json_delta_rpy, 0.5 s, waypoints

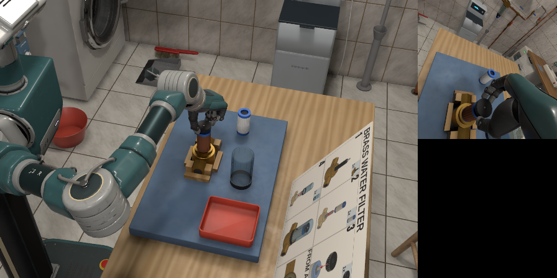R 490 91 169, 1 0 -100, 52 86 0, 33, tips 16 22 124, 24 71 126, 6 70 126, -9 41 57, -22 40 51. Camera 628 -849 1061, -9 70 -70, 99 15 1

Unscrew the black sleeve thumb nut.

{"arm": {"position": {"x": -1.2, "y": -0.5, "z": -0.4}, "rotation": {"roll": -0.4, "pitch": 0.4, "yaw": -44.9}, "grip": 0.50, "thumb": {"thumb_x": -1.0, "thumb_y": -6.2, "thumb_z": 0.0}, "index": {"index_x": -0.9, "index_y": 7.2, "index_z": 0.1}, "middle": {"middle_x": 0.0, "middle_y": 8.9, "middle_z": 0.0}, "ring": {"ring_x": 0.0, "ring_y": -0.2, "ring_z": 5.4}, "little": {"little_x": 1.0, "little_y": -1.0, "little_z": 5.0}}}
